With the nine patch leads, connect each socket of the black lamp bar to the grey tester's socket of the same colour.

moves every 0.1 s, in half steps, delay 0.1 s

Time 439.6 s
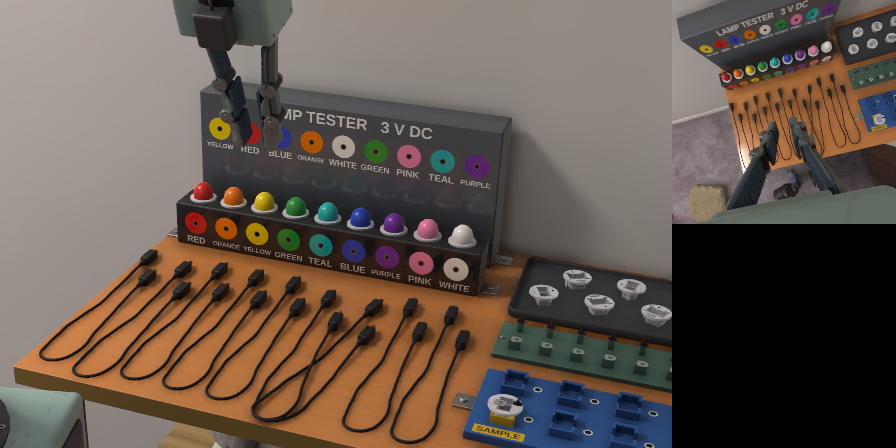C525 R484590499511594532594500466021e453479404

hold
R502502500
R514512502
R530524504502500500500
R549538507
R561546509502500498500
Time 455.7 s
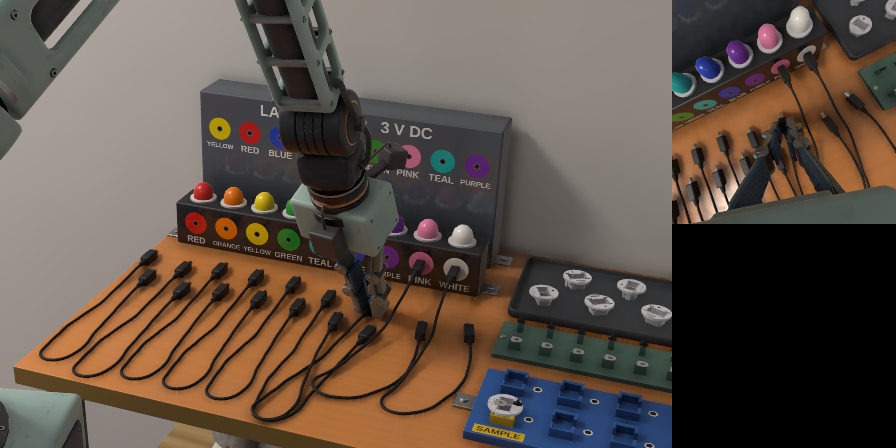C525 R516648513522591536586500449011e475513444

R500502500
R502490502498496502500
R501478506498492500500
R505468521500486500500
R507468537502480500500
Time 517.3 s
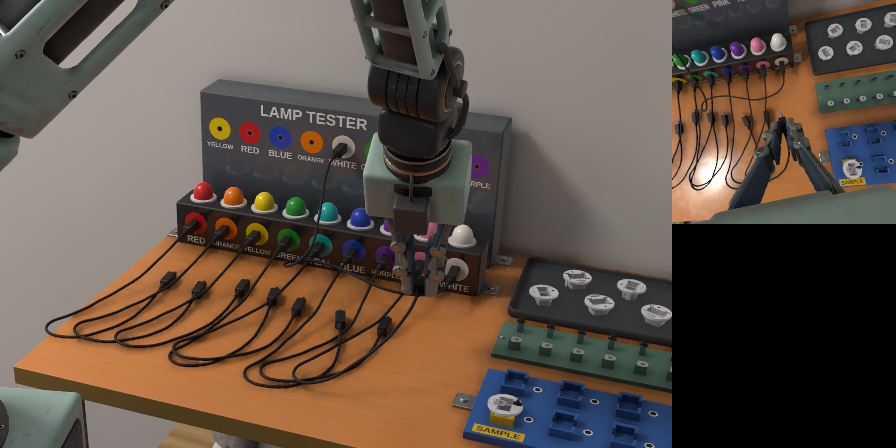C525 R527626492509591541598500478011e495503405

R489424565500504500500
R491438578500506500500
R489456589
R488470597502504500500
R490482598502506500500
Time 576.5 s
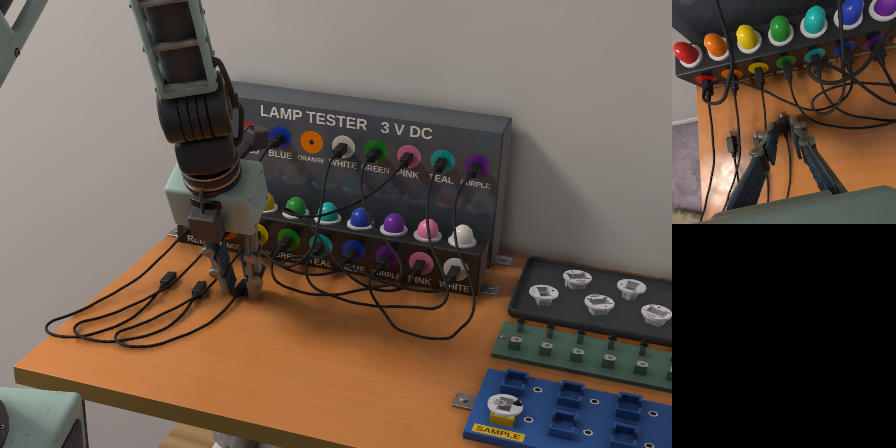C525 R477648524512591539596499473022e457510450

R500504500500500500490
R500504500500500500490
R502504500500500500490
R500502500500500500487
hold
hold
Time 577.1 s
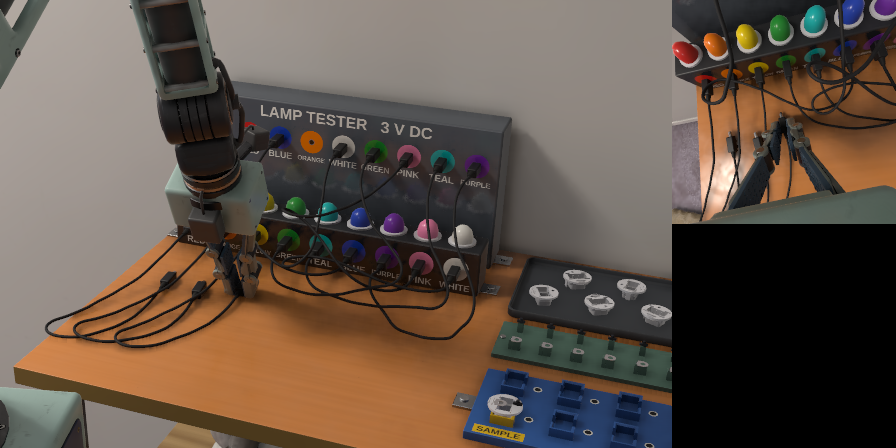C525 R477648524511591540596499473011e457510450

hold
hold
R499500494
R495498479
R490492458
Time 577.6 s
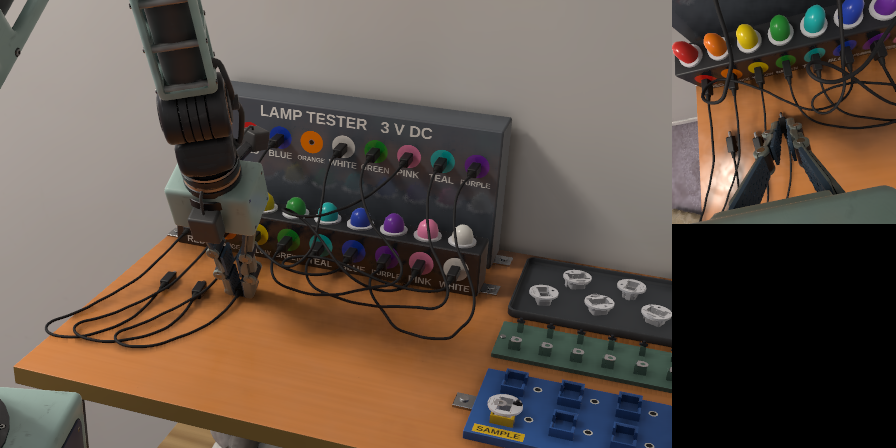C525 R477648523512591540596499473011e456509450

R484484441
R486460443500502500500
R488428460
R492406485498502500500
R494398511
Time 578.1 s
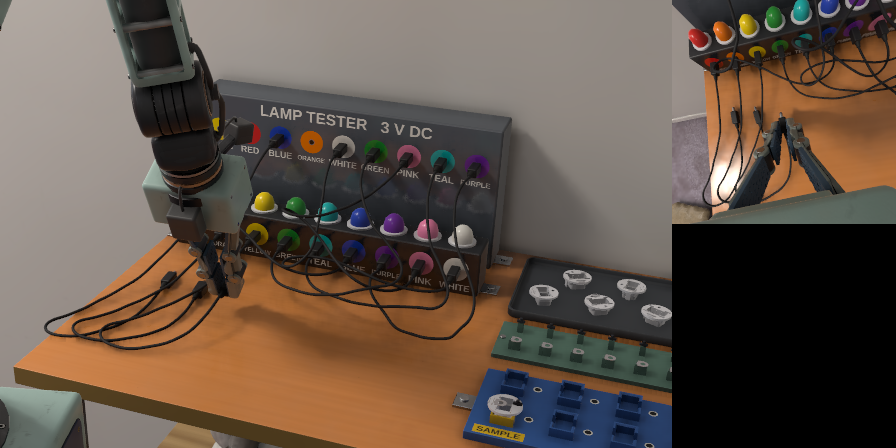C525 R474636510512591540596499472011e451495437

R493398537500502502500e516464444
R490406555500502502500e513480464
R486420569500502500500e504496488
R480432584
R477450594500502500500
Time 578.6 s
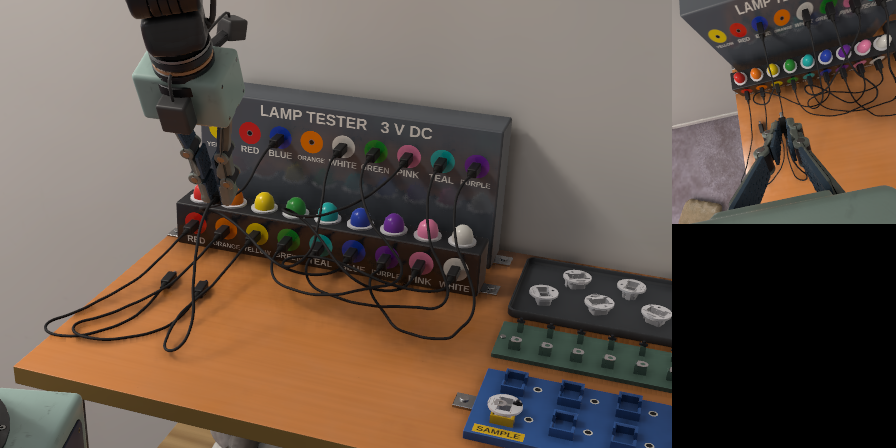C525 R471613521512591539596500471011e453490429

R473466601
R473482601502502500500
R473488605
R475502602502502498500
R479520592
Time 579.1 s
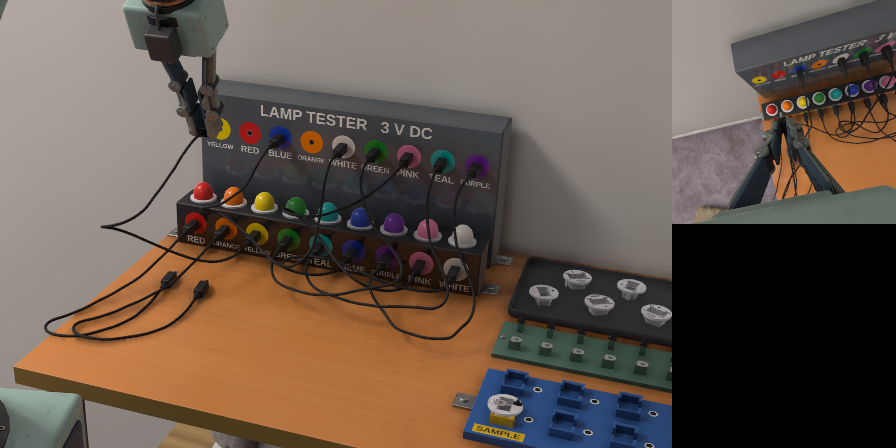C525 R465605548513592538595500469011e451501443

R486538573504502499500
R500548544
R506542527
R509526520
R506508513
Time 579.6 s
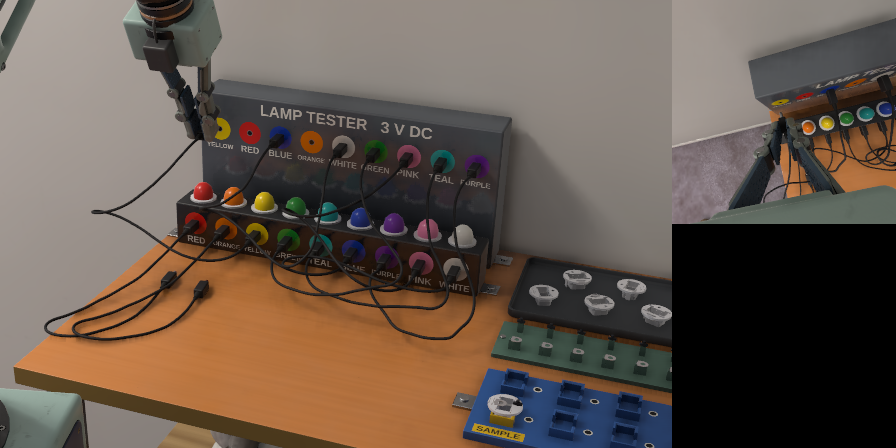C525 R462614565514591539595499468011e449516457

R503500507
R502500502
hold
hold
hold
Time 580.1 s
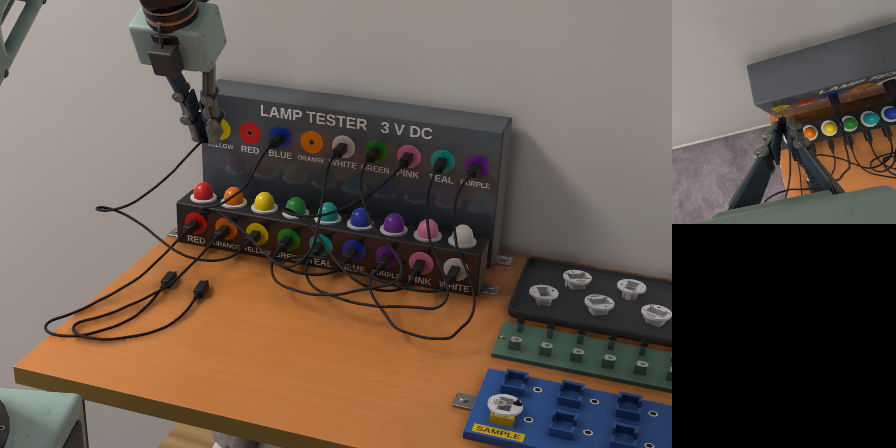C525 R463615567514591539595499468011e449518458

hold
hold
R503500505
R508500511498502500500
R510500518
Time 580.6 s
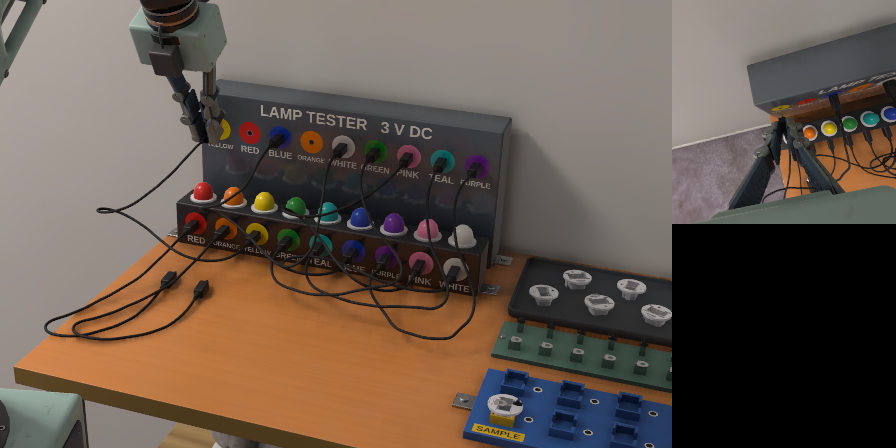C525 R464615567514591539595499468011e450519458

R509500521
R510500528
R513502536
R512504532
R507502519
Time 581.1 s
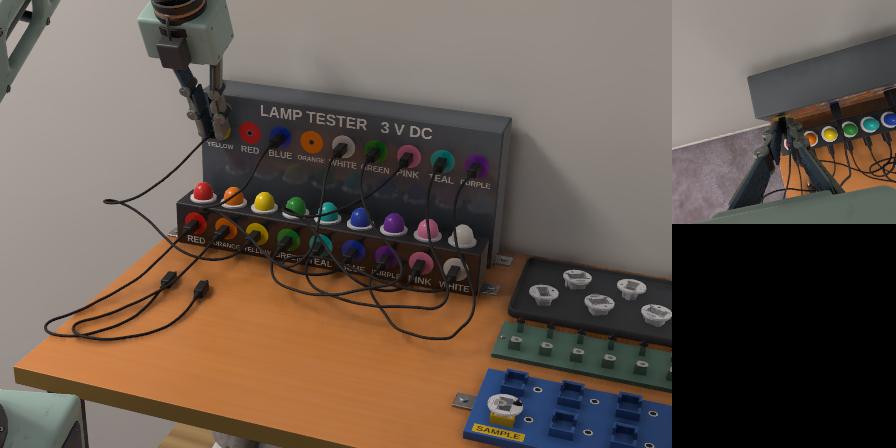C525 R465615571514592536594499467011e450525462

R505502511506500499500
R502502500
R500502498
hold
hold
